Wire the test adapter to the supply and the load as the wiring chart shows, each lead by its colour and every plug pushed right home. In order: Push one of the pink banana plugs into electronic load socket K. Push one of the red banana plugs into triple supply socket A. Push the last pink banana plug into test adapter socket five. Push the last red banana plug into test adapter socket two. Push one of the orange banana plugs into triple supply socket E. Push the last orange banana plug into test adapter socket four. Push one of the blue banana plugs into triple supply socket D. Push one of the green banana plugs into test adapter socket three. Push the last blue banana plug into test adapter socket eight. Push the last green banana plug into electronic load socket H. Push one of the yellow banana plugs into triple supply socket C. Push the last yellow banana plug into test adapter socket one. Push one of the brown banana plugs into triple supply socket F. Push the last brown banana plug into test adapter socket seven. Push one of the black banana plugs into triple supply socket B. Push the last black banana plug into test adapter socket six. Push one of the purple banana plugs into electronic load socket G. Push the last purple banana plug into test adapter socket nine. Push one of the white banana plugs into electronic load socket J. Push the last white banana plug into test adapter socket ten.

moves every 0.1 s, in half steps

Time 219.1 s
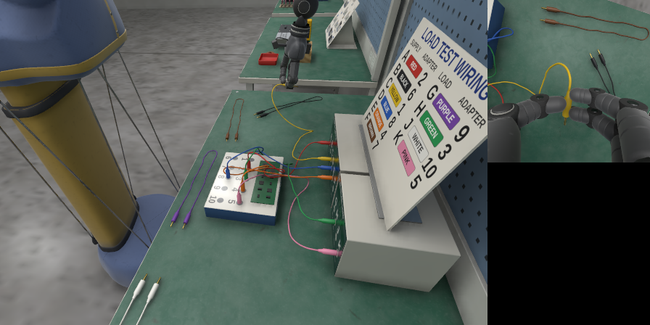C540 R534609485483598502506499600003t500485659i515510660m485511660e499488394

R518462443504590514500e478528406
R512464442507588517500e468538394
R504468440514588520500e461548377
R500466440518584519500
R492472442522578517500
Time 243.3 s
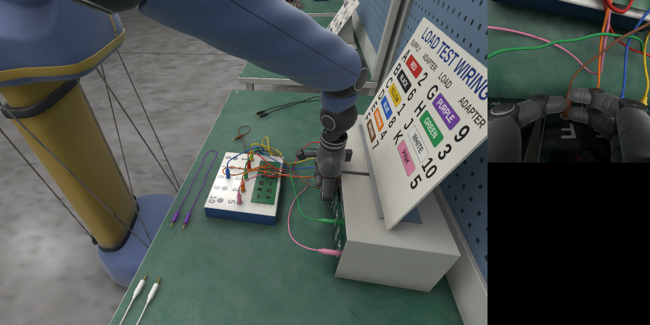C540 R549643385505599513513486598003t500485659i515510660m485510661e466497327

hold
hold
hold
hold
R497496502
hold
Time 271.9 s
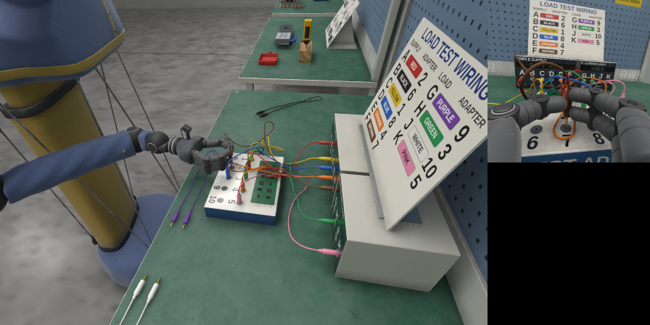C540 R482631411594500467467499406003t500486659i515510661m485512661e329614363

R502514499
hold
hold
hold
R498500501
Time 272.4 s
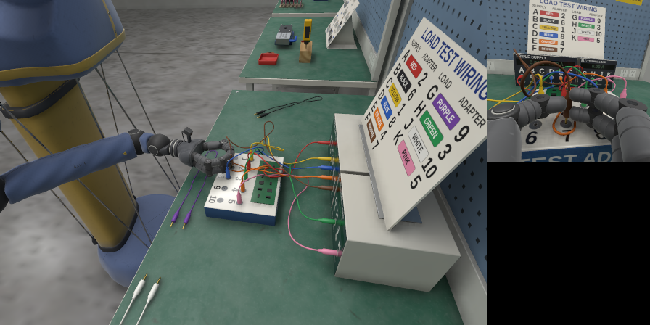C540 R482633411594500467467499406003t500486659i515510661m485512660e329614363

R498504501
R498508501
R498512501
R498512501e505498493
R498512501
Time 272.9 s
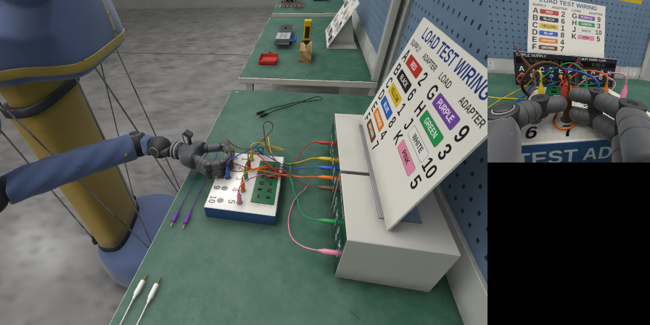C540 R482636411594500467467499406003t500486659i515510661m485512660e330615363

R499514503
R499516503
R498516501
R498520501
R501498502
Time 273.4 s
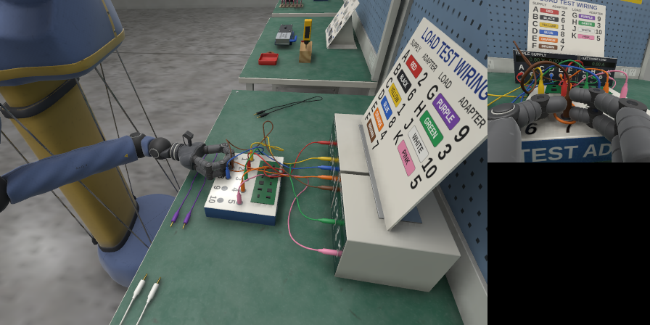C540 R482637411594500467467498406003t500486659i515510661m485512660e330615363

hold
hold
R498500501
hold
hold
R499498503500500500500
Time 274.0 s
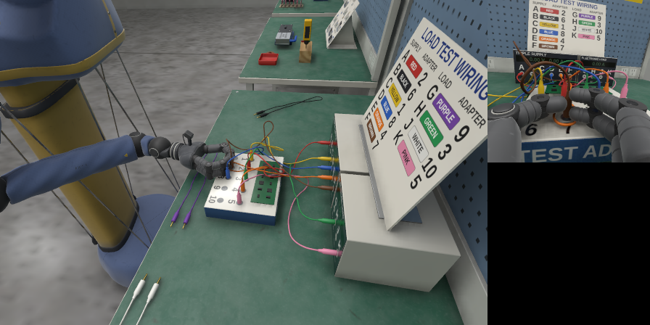C540 R482636411594501467467498406002t500486659i515510660m485512660e330615363

hold
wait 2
Rt500513492i500490494m500489494
Rt500509494i500494496m500492496
R498498501t500501497i500502498m500500498
Rt500495500i500508500m500506500
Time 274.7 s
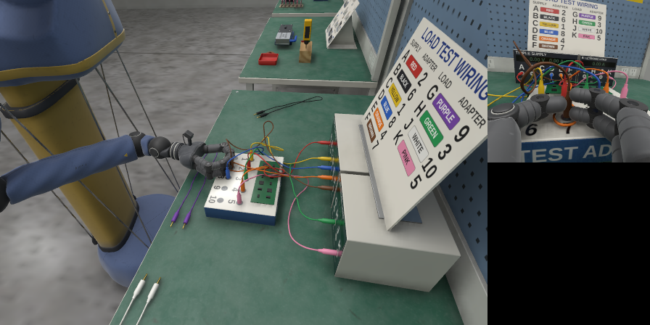C540 R482636411594501467467498406004t500485658i515511659m485512660e330615363

Rt500494500i500509500m500507500
Rt500494501m500507501
Rt500497500i500503500m500506500
Rt500499500m500505500
Rt500501500
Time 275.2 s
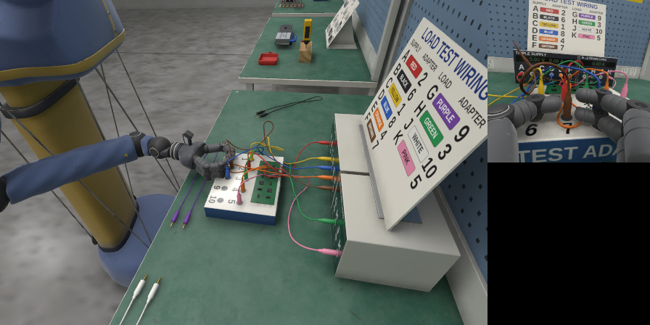C540 R482636411594501467467499406017t500479659i515519660m485520659e330615363

Rt500501500
Rm500502501
Rm500501501
hold
Rm500500501
R498498501501500502500
R499496503503498505500m500500501
R499494503504498507500m500500501
R498494501504498507500m500499500
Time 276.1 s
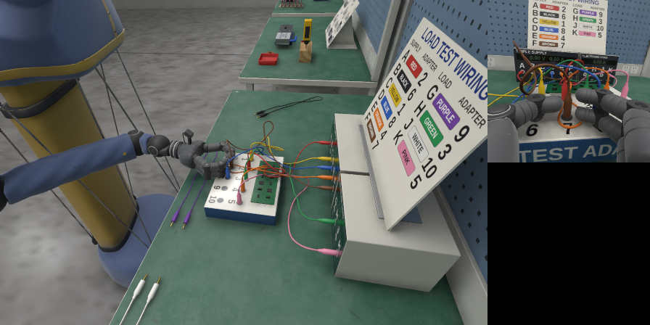C540 R482636411595505468468499405017t500480659i515519660m485520661e329614362

R498494501503498505500
hold
Rm500499499
hold
Rt500503500i500497500m500496500
Rt500505500i500495500m500495500
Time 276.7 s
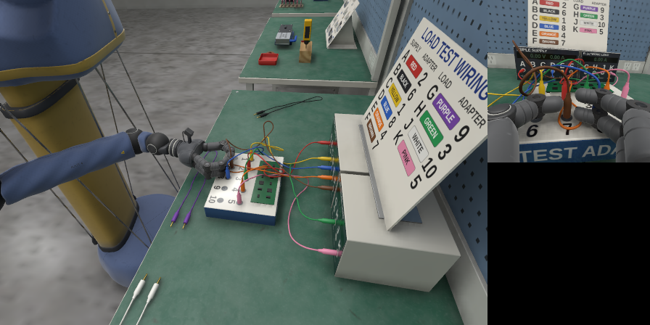C540 R482636411595507469468500405013t500482658i515517660m485517660e329613361

Ri500495500m500495500
Rt500504500i500495500m500495500
Rt500498500i500495500m500495500
Ri500495500m500495500
Ri500495500m500500499
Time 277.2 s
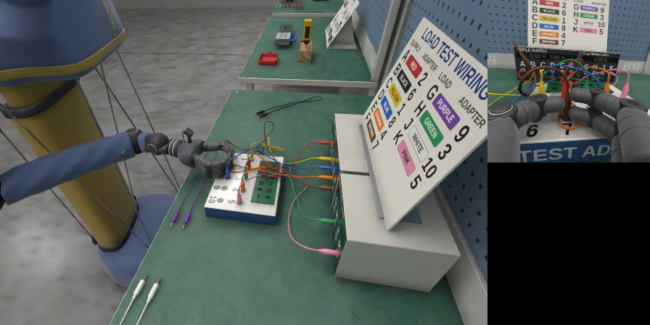C540 R482636411595507469468500405005t500482659i515510660m485511661e329613361

Rt500504498i500499498m500498498
hold
Ri500500499m500497499
Rt500504499i500498500m500496499
hold
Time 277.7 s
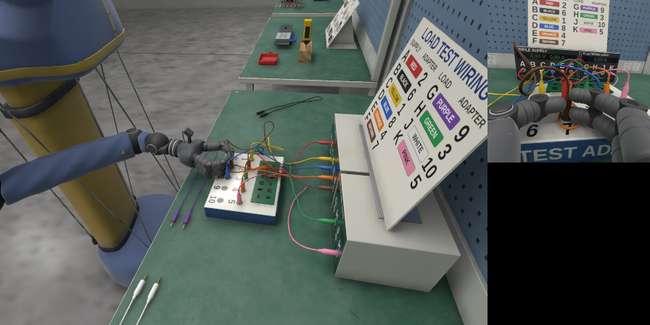C540 R482636411595507469468500405004t500484658i515510660m485512660e329613361

Rt500504498i500497499m500495498
Rt500505497i500496498m500494497
hold
Rt500506497m500493497
hold
Rt500507496i500495497m500492496
hold
Rt500508496i500494497
hold
Rt500509495m500491495
hold
Rt500510494i500493496m500490495
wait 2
R501502502t500512493i500492495m500489494
R501506502
R499512503
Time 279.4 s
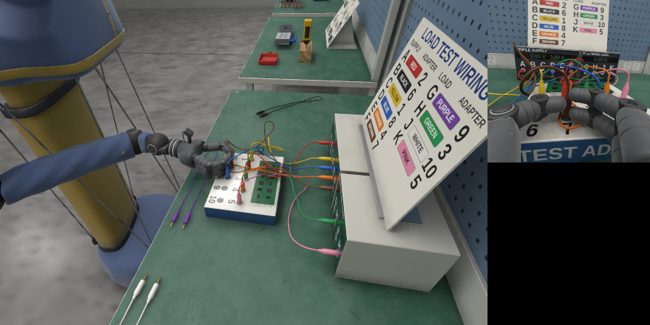C540 R482636411595507469468500405003t500485659i515509660m485512660e329613361

R499514503
R499518503t500513493i500491495
R499520503
R501500502500500500500
hold
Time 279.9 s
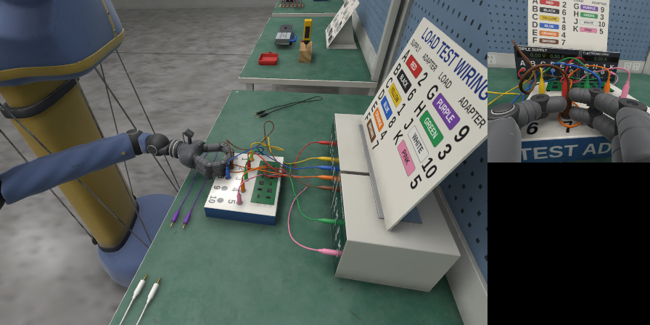C540 R482637411595507469468500405003t500485659i515509660m485512661e329614362

hold
hold
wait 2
R499498503500500500500
hold
hold
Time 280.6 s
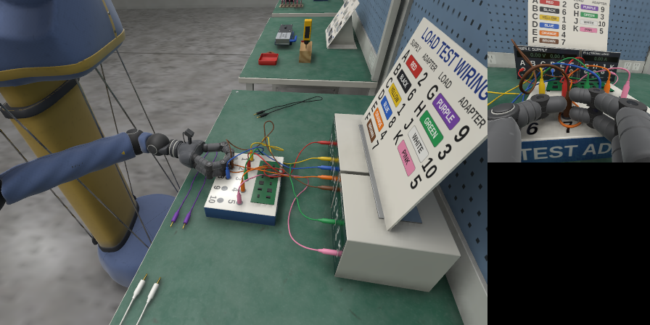C540 R482637411595507468468499405003t500485659i515510660m485512661e329614362

hold
hold
R499498503500500500500
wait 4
Rt500506495i500497497m500494496
Rt500498498i500505499m500502498
Rt500495500i500509500m500506499
R498498501t500494501i500509501m500507500
Rt500496501m500507501
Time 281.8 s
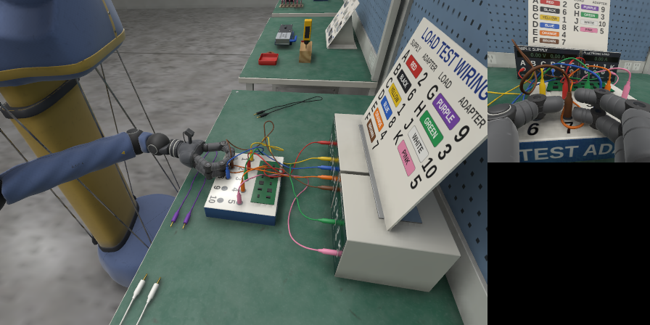C540 R482637411595507469468499405014t500481659i515518660m485517659e329614362

Ri500502500m500506501
hold
hold
hold
R477496509t500498500i500502500m500504501
R455492515
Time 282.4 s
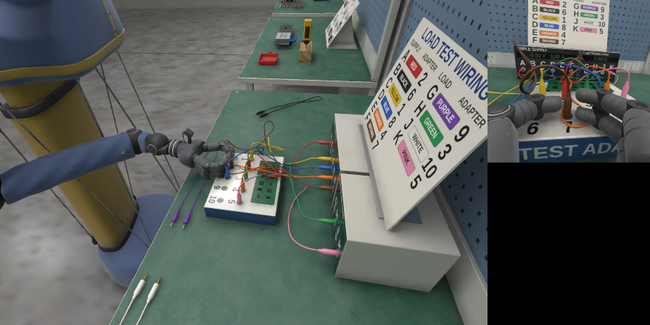C540 R481636412595508468468499405018t500479659i515519660m485521660e327613362

R456474516
R470448513500500496500m500501500
R485416506m500498500e493492488
R498398504499498498500
R507410505501484506500e496470446
